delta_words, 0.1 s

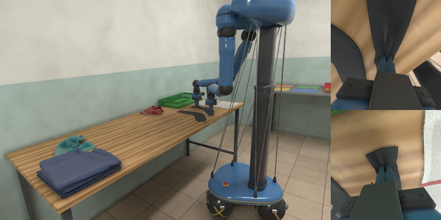R 290 488 1937, 1 100 0, 68 -1 73, 5. L 373 489 1676, 0 100 0, 98 0 -18, 3. Base. Camera 505, -1 26 97, 100 5 0

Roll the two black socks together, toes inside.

R left 2 up 18 near 2 tipaway 0 close 5 L left 1 up 18 near 3 tipaway 1 close 3 B500500500
